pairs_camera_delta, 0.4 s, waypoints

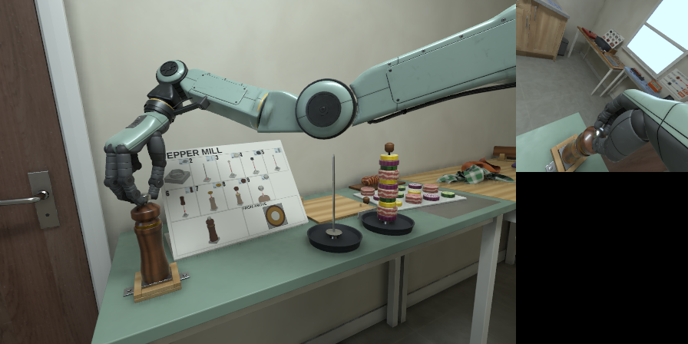R -228 43 502, 6 98 18, -59 18 -79, 16, tips 19 39 149, 31 74 150, 8 74 150, -14 52 68. Base. Camera 325, -6 -98 -19

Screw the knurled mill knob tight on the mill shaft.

position x=+0 y=-5 z=-1 rotation rx=+0.6 ry=+10.9 rz=+2.0 grip=-15 thumb thumb_x=+1 thumb_y=+15 thumb_z=-4 index index_x=-2 index_y=-7 index_z=-2 middle middle_x=+0 middle_y=-7 middle_z=-3 ring ring_x=+0 ring_y=+0 ring_z=+1
